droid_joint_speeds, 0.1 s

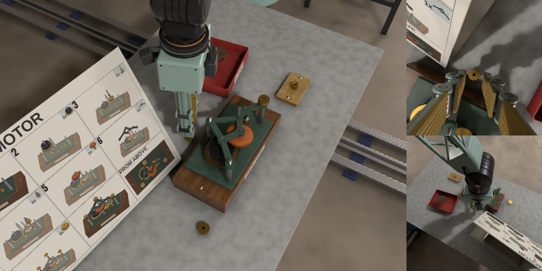R joints -17 49 96 0 36 86, 820 245 67, 0 0 -100, -93 -36 0, 33. Torso joints 155. Camera 1309 573 834, -50 -30 -81, -51 86 0

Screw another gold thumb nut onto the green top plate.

[0.00, 0.08, 0.01, 0.00, -0.09, 0.00, 0.81, 0.000]
